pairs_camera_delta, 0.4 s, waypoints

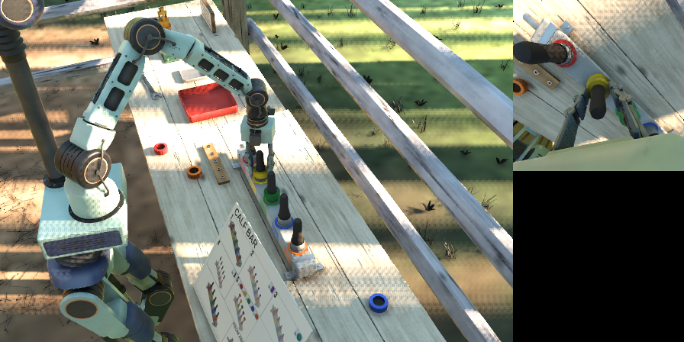R 12 -10 1789, 5 75 66, 97 10 -20, 47. Base. Camera 1268, -5 -75 -65

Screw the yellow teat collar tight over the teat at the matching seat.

position x=+0 y=+1 z=+0 rotation rx=+1.6 ry=+27.6 rz=+24.3 grip=+10 | base forward=+0 left=+0 turn_left=+0.0
